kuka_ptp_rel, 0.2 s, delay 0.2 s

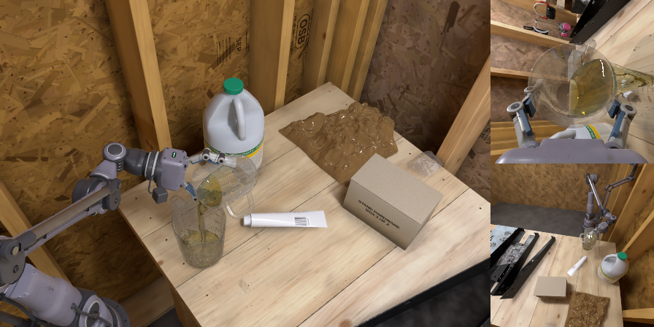R joints 5 -10 127 -78 82 -15, 284 -257 224, 4 -98 -21, -24 20 -95, 91. Camera -277 -360 983, 63 7 -77, 13 -99 1

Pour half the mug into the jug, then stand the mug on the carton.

PTP_REL {A1 1.27, A2 -0.50, A3 -4.26, A4 4.78, A5 0.38, A6 -6.44}
GRIP(80.9)
